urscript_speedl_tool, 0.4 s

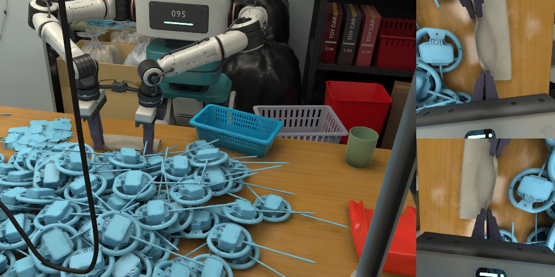R -311 735 1167, 8 100 3, -14 4 -99, 6. L -158 735 1144, -7 100 6, 15 -5 99, 3. Camera 749, 2 52 86, 100 -3 0

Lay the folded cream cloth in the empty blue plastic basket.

speedl(in_tool([0.003, 0.018, -0.031, 0.01, 0.00, 0.00]), a=5) # right
rq_move(207) # right
speedl(in_tool([0.000, 0.000, 0.000, 0.00, 0.00, 0.00]), a=5) # left
rq_move(255) # left
